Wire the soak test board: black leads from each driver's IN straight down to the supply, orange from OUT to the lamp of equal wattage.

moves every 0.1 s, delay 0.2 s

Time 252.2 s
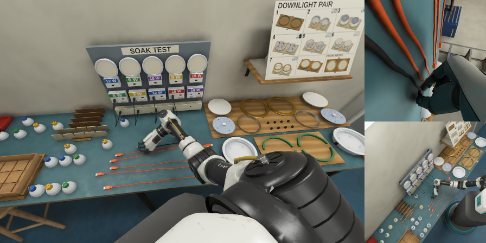C550 R442677355419556518478500402001t515537625i515561627m507544574r490540566l479539559e516622304 E464550

Rm500500497r500500497
Rt501511496m500500497r500500497l501501498
Rm500500497r500500497l501501498
hold
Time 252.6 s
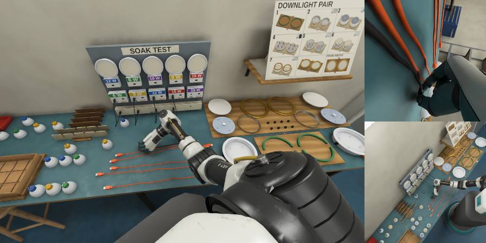C550 R442677355419556518478500402000t515538624i515560626m507544571r490540562l479539556e516622304 E464550

Rm500500497r500500497l500500498
R501499500t501513495i503481493m500500497l500500498
R503490499t501515495i504480493m500500497r499501498l500500498
R506478498500501500500m500500497l500501498
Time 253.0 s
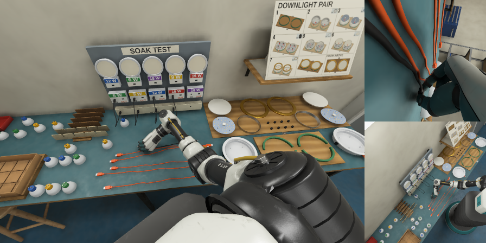C550 R442677355419556518478500402000t515538624i515560626m507544567r491540559l479540553e516622304 E464550

R515468497500503501500t501511497i502485495r500501499
R526464497500506501500t501509497i500487496m500501498r500501499l500501499
R536464498499510500500t501508497i500489496r500501499
R541466500499514500500t502510497i502488496r500501499
